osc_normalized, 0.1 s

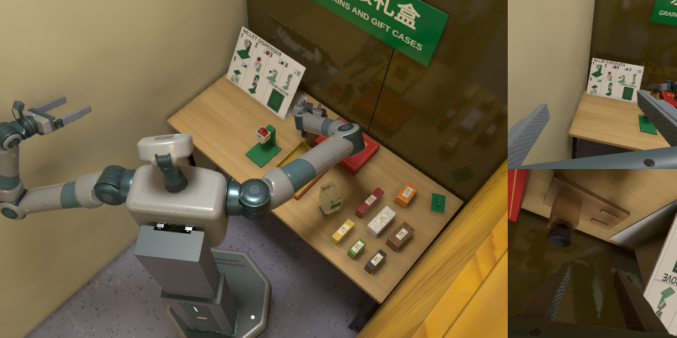R 796 -401 141, 81 -12 -57, 16 99 2, 63. L 335 437 624, 81 -45 -37, -39 -89 24, 128. Base. Camera -546 -375 1848, 49 10 -87, 13 -99 -4

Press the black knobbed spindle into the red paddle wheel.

[-0.032, -0.026, -0.009, 0.010, 0.030, -0.174, 0.01, 0.000, 0.000, 0.000, 0.000, 0.000, 0.000, -1.00, 0.000, 0.000, 0.000]
